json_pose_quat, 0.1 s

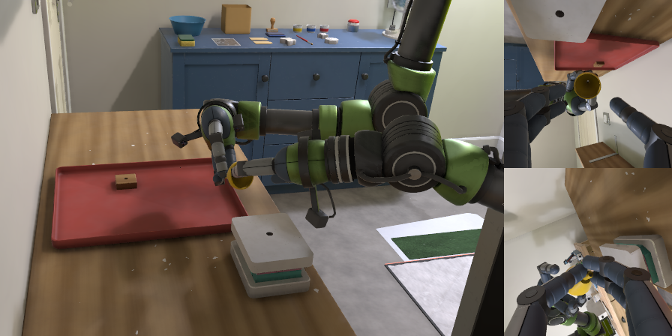R 476 -104 135, 8 95 -32, -30 -28 -91, 0, tips 0 -9 144, 12 2 144, -12 9 146. L 440 -25 178, 34 -81 -48, 94 30 17, 53, tips 0 35 145, 12 -35 147, -12 -34 146. Base. Camera 649 675 532, -24 -87 -43, -97 24 6
{"right": {"position": [0.476, -0.104, 0.135], "rotation": [0.582, -0.797, 0.148, 0.059], "gripper": 0.000, "thumb": [0.000, -0.009, 0.144], "index": [0.012, 0.002, 0.144], "middle": [-0.012, 0.009, 0.146]}, "left": {"position": [0.440, -0.025, 0.178], "rotation": [0.452, 0.544, 0.666, -0.238], "gripper": 0.053, "thumb": [0.000, 0.035, 0.145], "index": [0.012, -0.035, 0.147], "middle": [-0.012, -0.034, 0.146]}, "base": [0.000, 0.000, 0.000]}

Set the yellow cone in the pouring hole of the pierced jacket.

{"right": {"position": [0.476, -0.102, 0.136], "rotation": [0.602, -0.777, 0.166, 0.076], "thumb": [0.000, -0.004, 0.142], "middle": [-0.012, 0.001, 0.143]}, "left": {"position": [0.441, -0.026, 0.176], "rotation": [0.452, 0.544, 0.666, -0.237], "middle": [-0.012, -0.034, 0.147]}}
